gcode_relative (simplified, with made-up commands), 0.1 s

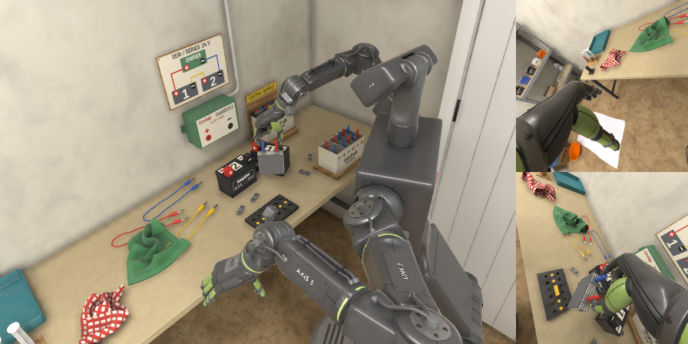R 462 -186 300, 0 0 -100, 95 31 0, 36, tips 15 10 124, 16 77 126, 6 45 63, -10 42 56, -22 42 51. L 299 400 304, -1 1 -100, -96 -29 1, 96, tips 15 12 123, 21 -106 124, 4 -106 125, -13 -107 122, -28 -104 102. Base. Camera -21 816 1040, 37 -70 -61, -91 -40 -10

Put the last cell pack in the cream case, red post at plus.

T1 G91 G1 X-10.0 Y-25.5 Z-0.6 A0.0 B0.0 C-3.5 S20.4
T2 G91 G1 X0.1 Y-0.4 Z0.1
